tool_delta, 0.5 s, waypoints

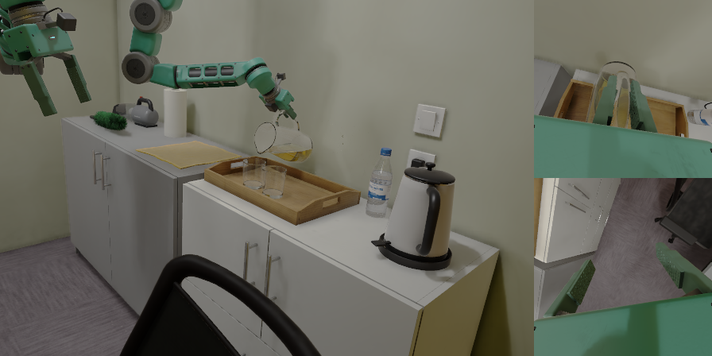R -369 140 795, 33 94 3, -14 8 -99, 104. L 109 256 1488, 56 63 54, 69 0 -72, 21. Base. Camera 499, 2 31 95, 100 -7 0

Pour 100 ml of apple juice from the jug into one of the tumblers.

R501500500 L493500493500510500479 B500500500
